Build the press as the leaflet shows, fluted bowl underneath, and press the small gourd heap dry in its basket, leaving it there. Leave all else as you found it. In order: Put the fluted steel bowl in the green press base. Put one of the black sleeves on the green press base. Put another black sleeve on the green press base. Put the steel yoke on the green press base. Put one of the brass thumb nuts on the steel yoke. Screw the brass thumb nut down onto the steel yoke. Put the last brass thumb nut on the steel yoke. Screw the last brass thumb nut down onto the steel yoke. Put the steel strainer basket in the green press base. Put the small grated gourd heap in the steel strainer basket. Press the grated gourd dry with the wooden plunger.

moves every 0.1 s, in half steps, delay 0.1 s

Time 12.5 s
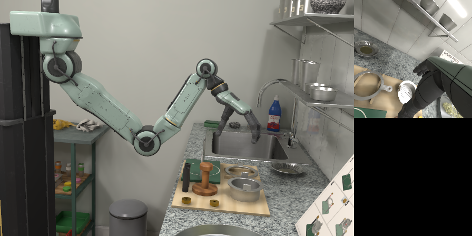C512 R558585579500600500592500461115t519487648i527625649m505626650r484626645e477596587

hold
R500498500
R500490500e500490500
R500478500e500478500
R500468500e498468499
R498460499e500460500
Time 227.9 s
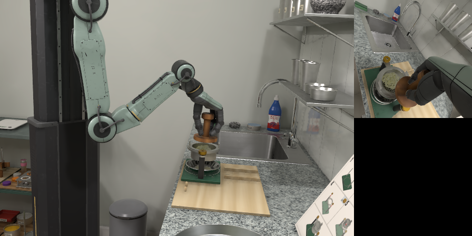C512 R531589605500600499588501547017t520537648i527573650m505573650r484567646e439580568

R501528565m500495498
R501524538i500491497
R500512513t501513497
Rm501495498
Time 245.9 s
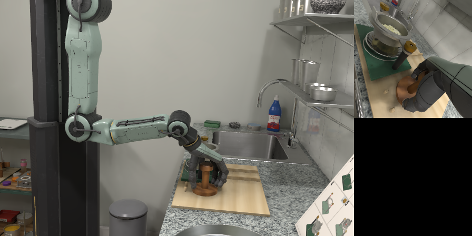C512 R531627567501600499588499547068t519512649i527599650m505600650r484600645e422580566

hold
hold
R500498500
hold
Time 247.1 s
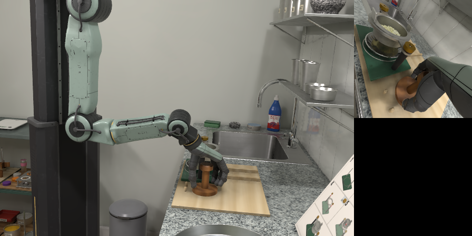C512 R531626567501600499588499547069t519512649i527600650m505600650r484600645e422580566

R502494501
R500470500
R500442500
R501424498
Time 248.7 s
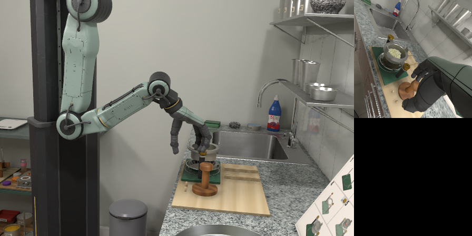C512 R514596569502600499588499547069t519512649i527600650m505600650r484600645e414579568

hold
hold
hold
hold
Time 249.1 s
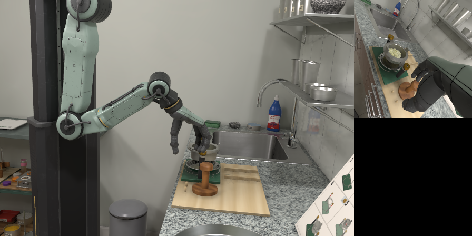C512 R514596569502600499588499547069t519512649i527600650m505600650r484600645e414579568

hold
hold
hold
hold
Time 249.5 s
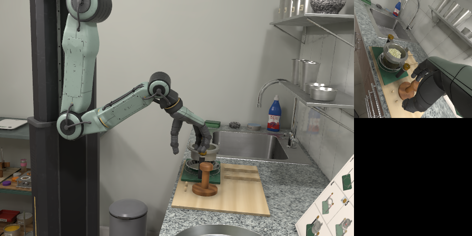C512 R514596569502600499588499547069t519512649i527600650m505600650r484600645e414579568

hold
hold
hold
hold
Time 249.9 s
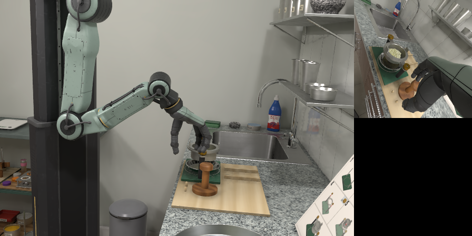C512 R514596569502600499588499547069t519512649i527600650m505600650r484600645e414579568

hold
hold
hold
hold
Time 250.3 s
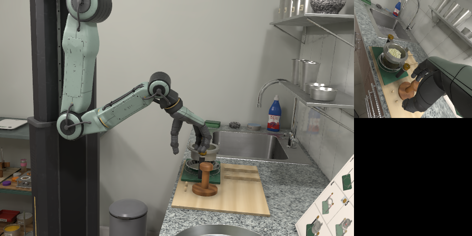C512 R514596569502600499588499547069t519512649i527600650m505600650r484600645e414579568

done
